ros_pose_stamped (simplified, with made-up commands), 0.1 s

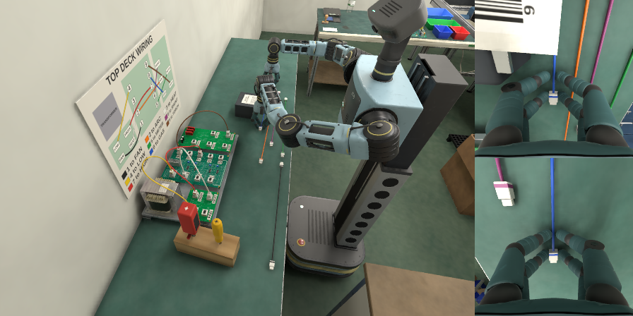R 429 -519 15, 1 0 -100, 100 -2 1, 5, tips 18 -10 131, 19 11 131, -19 14 131, -19 -15 131. L 436 -147 15, 0 0 -100, -100 2 0, 7, tips 19 10 131, 19 -13 131, -19 -15 132, -19 14 132. Base. Camera 371 840 822, 13 -67 -73, -98 -18 0
right_pose: {position: {x: 0.4293, y: -0.5191, z: 0.0152}, orientation: {x: 0.713, y: 0.701, z: 0.003, w: 0.001}}
right_gripper: {position: 0.0052}
right_thumb: {thumb_x: 0.0183, thumb_y: -0.0104, thumb_z: 0.1311}
right_index: {index_x: 0.0186, index_y: 0.0110, index_z: 0.1310}
right_middle: {middle_x: -0.0186, middle_y: 0.0136, middle_z: 0.1314}
right_ring: {ring_x: -0.0186, ring_y: -0.0152, ring_z: 0.1310}
left_pose: {position: {x: 0.4361, y: -0.1470, z: 0.0155}, orientation: {x: -0.702, y: 0.712, z: 0.000, w: 0.001}}
left_gripper: {position: 0.0070}
left_thumb: {thumb_x: 0.0186, thumb_y: 0.0101, thumb_z: 0.1311}
left_index: {index_x: 0.0186, index_y: -0.0131, index_z: 0.1308}
left_middle: {middle_x: -0.0186, middle_y: -0.0152, middle_z: 0.1318}
left_ring: {ring_x: -0.0186, ring_y: 0.0136, ring_z: 0.1317}
base: {forward: 0.0000, left: 0.0000, turn_left: 0.000}

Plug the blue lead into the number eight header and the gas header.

right_pose: {position: {x: 0.4289, y: -0.5193, z: 0.0137}, orientation: {x: 0.713, y: 0.701, z: 0.003, w: 0.000}}
right_gripper: {position: 0.0000}
right_thumb: {thumb_x: 0.0182, thumb_y: -0.0053, thumb_z: 0.1311}
right_index: {index_x: 0.0186, index_y: 0.0060, index_z: 0.1310}
right_middle: {middle_x: -0.0186, middle_y: 0.0131, middle_z: 0.1311}
right_ring: {ring_x: -0.0186, ring_y: -0.0167, ring_z: 0.1307}
left_pose: {position: {x: 0.4358, y: -0.1472, z: 0.0142}, orientation: {x: -0.702, y: 0.712, z: 0.001, w: 0.000}}
left_gripper: {position: 0.0000}
left_thumb: {thumb_x: 0.0186, thumb_y: 0.0051, thumb_z: 0.1311}
left_index: {index_x: 0.0186, index_y: -0.0091, index_z: 0.1308}
left_middle: {middle_x: -0.0186, middle_y: -0.0144, middle_z: 0.1314}
left_ring: {ring_x: -0.0186, ring_y: 0.0134, ring_z: 0.1309}
base: {forward: -0.0001, left: 0.0001, turn_left: 0.000}
